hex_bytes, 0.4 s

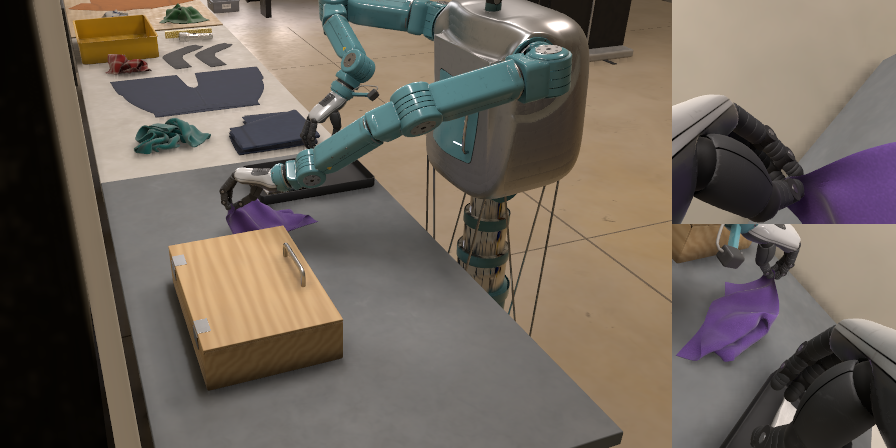R -34 731 1739, -1 100 -1, -90 -2 -44, 35, tips 15 22 124, 22 72 126, 4 72 125. L -246 793 1526, -52 85 5, 85 53 -10, 0, tips 15 -42 122, 21 -55 124, 4 -54 124. Base. Camera 1736, 0 48 87, 100 0 0

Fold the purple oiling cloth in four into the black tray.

83884D8608058014E79CE80080080080080C80080080C8018638476C163E87A93CFFF800800800800800800800800800800800800
